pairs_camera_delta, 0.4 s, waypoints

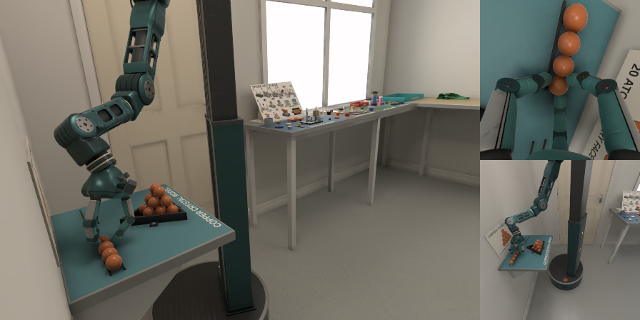R -303 175 625, -5 100 -9, -91 -8 -40, 26, tips 0 -23 152, 17 10 152, -19 11 152. Base. Camera 356, -6 -95 -29

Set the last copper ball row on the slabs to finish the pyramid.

position x=+0 y=-4 z=-1 grip=-16 thumb thumb_x=+0 thumb_y=+13 thumb_z=-5 index index_x=-14 index_y=-7 index_z=-7 middle middle_x=+13 middle_y=-8 middle_z=-7 | base forward=+0 left=+0 turn_left=+0.0
